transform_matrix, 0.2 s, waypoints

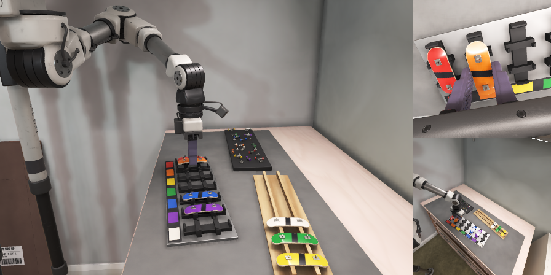R 572 42 53, 0 0 -100, 0 -100 0, 27. Base. Camera 500 -749 375, 13 94 -31, 99 -15 -2
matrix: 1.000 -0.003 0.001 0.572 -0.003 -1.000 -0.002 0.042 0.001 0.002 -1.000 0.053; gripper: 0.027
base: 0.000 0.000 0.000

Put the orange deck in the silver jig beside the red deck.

matrix: 1.000 -0.004 0.001 0.573 -0.004 -1.000 -0.001 0.043 0.001 0.001 -1.000 0.047; gripper: 0.022
